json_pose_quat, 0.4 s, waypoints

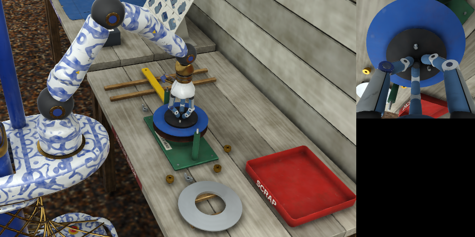R 507 1 126, 0 0 -100, 100 0 0, 16, tips 0 -13 147, 19 11 147, -12 7 148. Base. Camera -60 -1129 1063, 35 71 -61, 91 -40 6
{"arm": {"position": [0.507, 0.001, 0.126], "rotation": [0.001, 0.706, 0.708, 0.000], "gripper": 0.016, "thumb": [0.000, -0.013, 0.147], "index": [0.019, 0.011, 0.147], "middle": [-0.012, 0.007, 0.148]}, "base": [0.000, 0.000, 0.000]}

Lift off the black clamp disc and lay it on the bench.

{"arm": {"position": [0.507, 0.002, 0.126], "rotation": [-0.001, 0.707, 0.708, 0.000], "gripper": 0.017, "thumb": [0.000, 0.012, 0.130], "index": [-0.013, -0.007, 0.125], "middle": [0.019, -0.011, 0.122]}}
